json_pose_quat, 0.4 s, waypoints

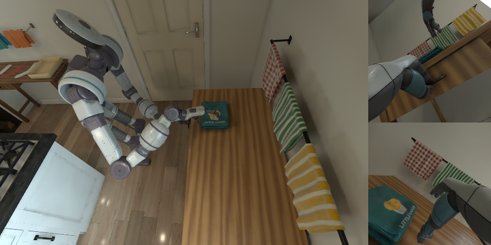R 773 -181 948, 52 6 -85, 84 12 52, 119, tips 21 -14 152, 30 130 154, 6 130 154. L 624 -30 699, 83 0 -56, -56 0 -83, 0, tips 21 -50 152, 29 -66 155, 6 -65 153. Base. Camera 783 -878 1886, -14 58 -81, 99 7 -12
{"right": {"position": [0.773, -0.181, 0.948], "rotation": [0.183, 0.632, 0.726, 0.200], "gripper": 0.119, "thumb": [0.021, -0.014, 0.152], "index": [0.030, 0.130, 0.154], "middle": [0.006, 0.130, 0.154]}, "left": {"position": [0.624, -0.030, 0.699], "rotation": [0.333, -0.623, 0.624, -0.334], "gripper": 0.000, "thumb": [0.021, -0.050, 0.152], "index": [0.029, -0.066, 0.155], "middle": [0.006, -0.065, 0.153]}, "base": [0.000, 0.000, 0.000]}

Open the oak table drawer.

{"right": {"position": [0.772, -0.181, 0.948], "rotation": [0.182, 0.638, 0.722, 0.198], "index": [0.030, 0.130, 0.153], "middle": [0.006, 0.131, 0.155]}, "left": {"position": [0.618, -0.029, 0.702], "rotation": [0.333, -0.624, 0.624, -0.332], "thumb": [0.026, -0.082, 0.137], "index": [0.029, -0.040, 0.143], "middle": [0.007, -0.058, 0.149]}}
